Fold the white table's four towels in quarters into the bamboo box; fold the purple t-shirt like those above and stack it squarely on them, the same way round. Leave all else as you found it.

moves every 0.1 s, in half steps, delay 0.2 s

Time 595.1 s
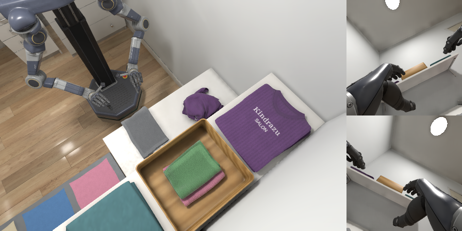C567 R407778384576509436505400493080t514499625i522594626m504594626r487595622l472596607e297768425 L446777410533509406496600508080t515500625i521406626m504406625r487405622l473407608e449766527

R498506501e500508500 L500506502e500508500
R498518501e500518500 L500518502e500518500
R500528502e500530500 L498528501e500530500
R500538502e502538500 L498538501e500538498
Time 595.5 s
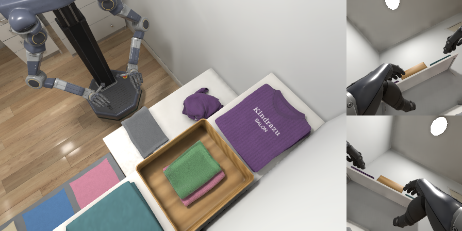C567 R407780384576509436505400493080t514499625i522594626m504594626r487595622l472596607e297770425 L446780411533509406496600508080t515500625i521406626m504406625r487405622l473407608e449768527

R500548502e504542499 L500548502e499542496
R500546502e504542499 L500546502e499542496
R500542502e502542500 L500542502e499542498
R500540502e502542500 L500540502e498542500
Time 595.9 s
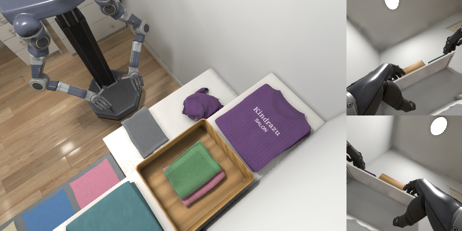C567 R407790384576509436505400493080t514499625i522594626m504594626r487595622l472596607e297778425 L446790411533509406496600508080t515500625i521406626m504406625r487405622l473407608e448777526

R498540501e500540500 L500540502e500542500
R498540501e500540500 L500540500e500540500
R500536500e500540500 L500536500e500540500
R500536500e500540500 L500536502e500540500
